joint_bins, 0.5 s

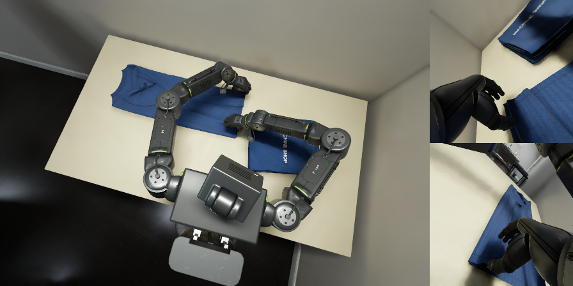R joints 96 30 -117 111 89 -29 -5, 424 12 70, 0 0 -100, 12 99 0, 46, tips 12 10 105, 18 68 105, 3 69 105, -11 69 102, -23 71 92. L joints 79 19 -90 58 109 -52 -52, 624 23 69, 6 0 -100, -18 98 -1, 45, tips 13 -11 104, 18 -68 105, 3 -68 105, -11 -69 102, -23 -70 92. Torso joints 694. Base. Camera 31 31 1156, 26 4 -96, 25 -97 3

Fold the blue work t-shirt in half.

111 121 123 116 108 138 136 143 128 128 128 128 128 128 128 128 128 128 128 128 128 128 128 112 120 133 109 127 132 109 142 128 128 128 128 128 128 128 128 128 128 128 128 128 128 128 128 128 128 128
